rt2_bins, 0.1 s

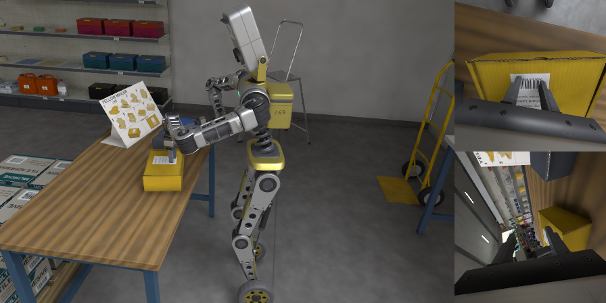R 374 -131 960, 95 21 -24, -24 -1 -97, 60. L 424 14 893, 3 0 -100, 21 98 1, 36. Base. Camera 202 1471 1723, -3 -88 -48, -100 2 3

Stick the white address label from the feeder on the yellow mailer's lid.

0 128 128 128 128 128 128 116 128 128 138 128 128 128 172 128 128 128
